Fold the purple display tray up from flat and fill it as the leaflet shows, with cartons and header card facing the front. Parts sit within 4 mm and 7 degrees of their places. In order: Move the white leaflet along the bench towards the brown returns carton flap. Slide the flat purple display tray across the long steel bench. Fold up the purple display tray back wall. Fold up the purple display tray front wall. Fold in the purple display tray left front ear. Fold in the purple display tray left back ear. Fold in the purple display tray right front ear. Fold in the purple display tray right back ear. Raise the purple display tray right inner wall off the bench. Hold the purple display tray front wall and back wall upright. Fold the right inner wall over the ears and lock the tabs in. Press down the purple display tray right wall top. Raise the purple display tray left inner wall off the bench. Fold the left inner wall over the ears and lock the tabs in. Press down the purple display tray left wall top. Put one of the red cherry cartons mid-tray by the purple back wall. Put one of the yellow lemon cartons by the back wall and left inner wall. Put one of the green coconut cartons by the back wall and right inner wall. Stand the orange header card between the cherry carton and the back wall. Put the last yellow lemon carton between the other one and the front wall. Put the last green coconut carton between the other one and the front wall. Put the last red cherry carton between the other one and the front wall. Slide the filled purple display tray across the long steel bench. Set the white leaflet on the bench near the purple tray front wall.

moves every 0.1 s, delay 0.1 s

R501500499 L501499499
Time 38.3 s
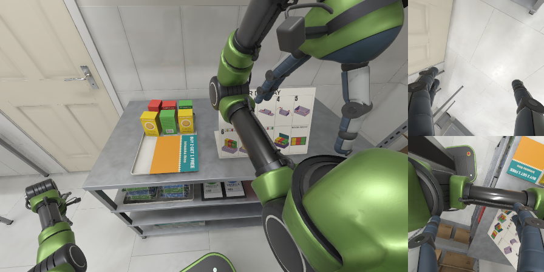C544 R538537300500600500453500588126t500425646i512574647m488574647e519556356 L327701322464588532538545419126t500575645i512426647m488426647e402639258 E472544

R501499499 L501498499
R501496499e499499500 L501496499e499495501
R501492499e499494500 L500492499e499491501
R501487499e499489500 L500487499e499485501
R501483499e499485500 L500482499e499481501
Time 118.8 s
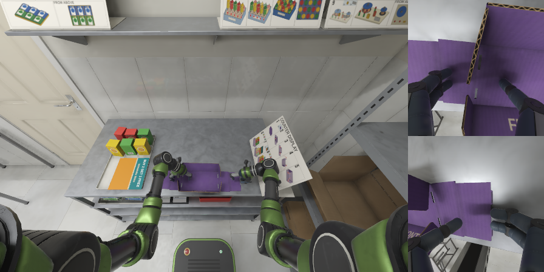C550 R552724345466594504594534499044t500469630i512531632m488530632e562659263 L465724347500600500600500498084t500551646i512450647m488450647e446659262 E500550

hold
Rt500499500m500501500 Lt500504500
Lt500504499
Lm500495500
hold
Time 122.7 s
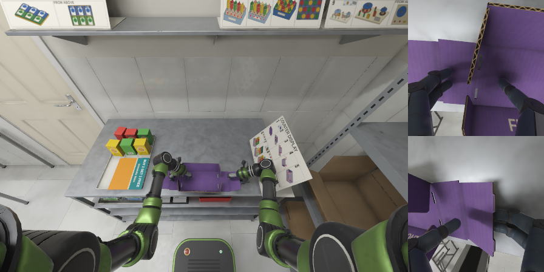C550 R546726345466594504594534499048t500467630i512532631m488532631e561659262 L465724347500600501600500498082t500549645i512450646m488450646e446659262 E500550

R472489501
R479479501
R480468501 Lm500500501
R475461501
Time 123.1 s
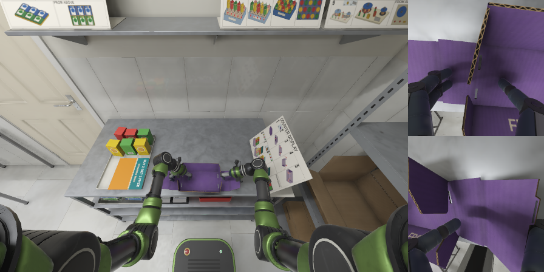C550 R537723345466594504594534499049t500467630i512533631m488532631e559659260 L465724347500600501600500498082t500549645i512450646m488450646e446659262 E500550

R464459502
R455463502i500498499
R446472502
R444482502i500498499m500498499
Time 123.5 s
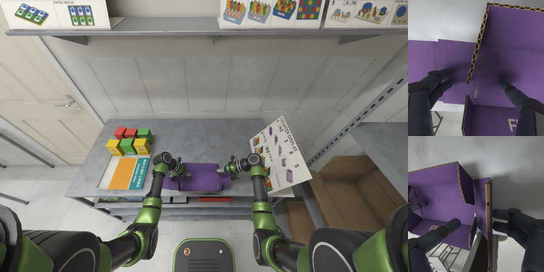C550 R527711346466594504594534499049t500467630i512533631m488533631e557660258 L465724348500600501600500498082t500549645i512450646m488450646e446659262 E500550

R454490502
R473494501i500499500
R502487500m500498500
R526476499
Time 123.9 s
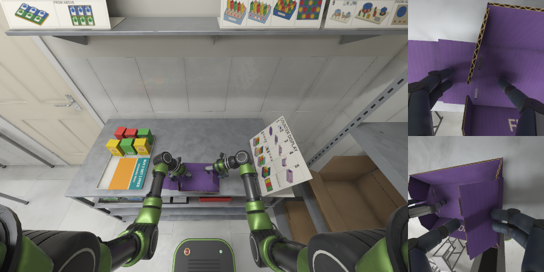C550 R513706346467594504594534499048t500467630i512532630m488533630e555660258 L465724347499600501600501498082t500549645i512450646m488450646e446659262 E500550

R541463499m500498500
R542457499
R531466499i500501500
R517480500m500501500
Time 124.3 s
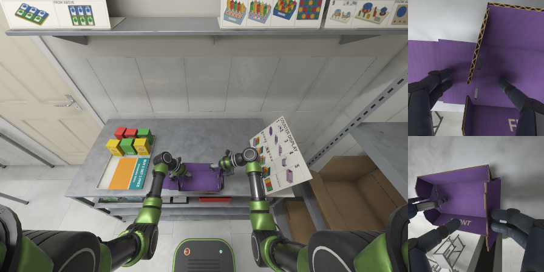C550 R522697346466594504594535499047t500467630i512531630m488531630e556660258 L465724348499600501600501498082t500549645i512450646m488450646e446659262 E500550

hold
hold
hold
hold
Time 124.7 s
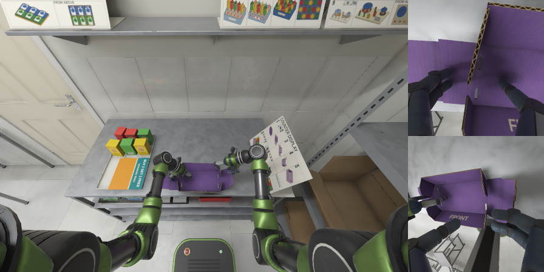C550 R527692346466594504594534499048t500467630i512532630m488532630e557660259 L465724347499600501600501498082t500549645i512450646m488450646e446659262 E500550

R480492501500500495500t500492511i500508512m500508512 L500490498
R460486501500500491500t500483516i500513515m500513515 L500469498499499499500
R440489502500501485500i500511512m500512512 L502445500496495498500
R433503500500501482500t500491506i500507505m500507505 L505431501493489496500t500501500i500499500
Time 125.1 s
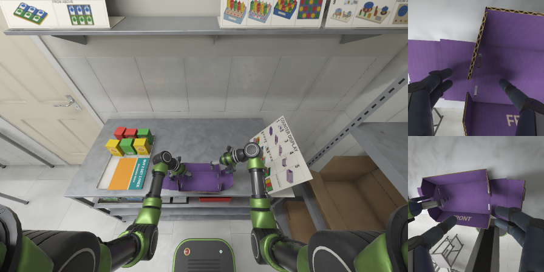C551 R520690345471596503596529499071t500455642i512543643m488543643e556659258 L465720346500600500600500499083t500550645i512450647m488450647e446659260 E500550

R441526499500501480500t500496502i500506503m500506503 L512444503483475492500i500499500
R456547498499501481500i500504502 L519466506473462488500
R474563498499500484500m500502501 L524486509466451485500
R486570498498500489500 L526498510463446484500
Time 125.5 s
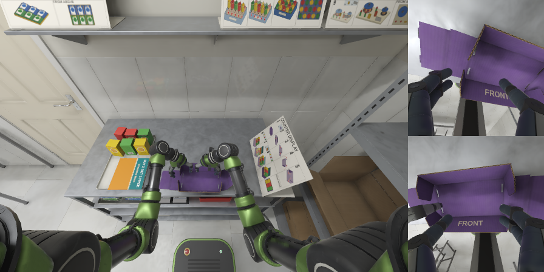C550 R503698346492600503600508497084t500449646i512550647m488550647e551659262 L469704348511598483596494527084t500551645i512450647m488450647e446658265 E500550

R495565497498500494500 L527503510462445483500
R499554495498500498500 L527506508463446483500
R500534495 L523511506468453485500
L518515504474462489500
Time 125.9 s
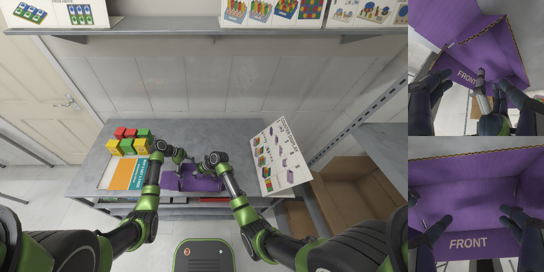C551 R501718344500600500600500498084t500448646i512550647m488550647e549658263 L478704350545580461563501577084t500551645i512450647m488450647e445656271 E500550

R500506498500500500500 L512514502484475493500
L507509501491486496500
L503504500
hold
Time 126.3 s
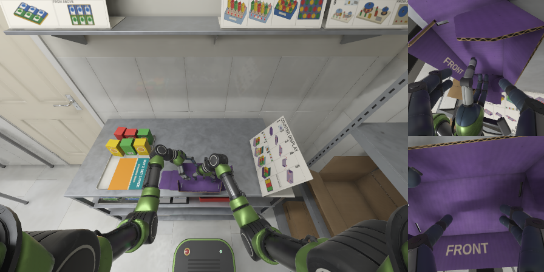C551 R501720344500600500600500498084t500448646i512550647m488550647e549658263 L482708351563568462540513591084t500551645i512450647m488450647e445656271 E500550

hold
R501499499
hold
L500500499
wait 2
R501499498
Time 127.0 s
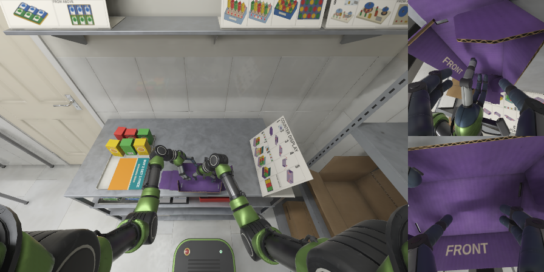C551 R501720344500600500600500498084t500448646i512550647m488550647e549658263 L482708351563568462540513591084t500551645i512450647m488450647e445656270 E500550

hold
hold
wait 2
Lt500503500i500497500m500497500
Lt500517499i500484499m500483499
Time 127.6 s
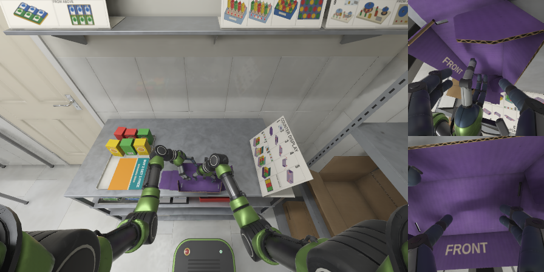C551 R501720344500600500600500498084t500448646i512550647m488550647e549658263 L482708351563568462540513591084t500551645i512450647m488450647e445656270 E500550

Lt500535492i500465492m500469494
Lt500543484i500460486m500457485
Lt500533485i500464483m500463483
Lt500520488
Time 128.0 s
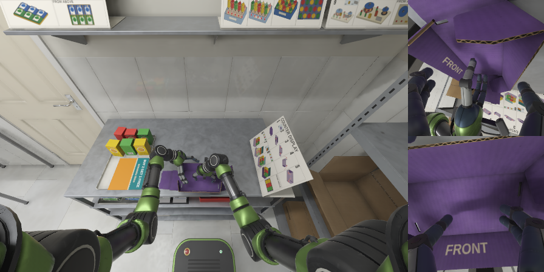C551 R501720344500600500600500498084t500448646i512550647m488550647e549658263 L482708351563568462540513591126t500589636i512414638m488413639e445656270 E500550

Li500489493
hold
Lm500499499
R501507499 L501507498t500501499
R501521498 L501521496
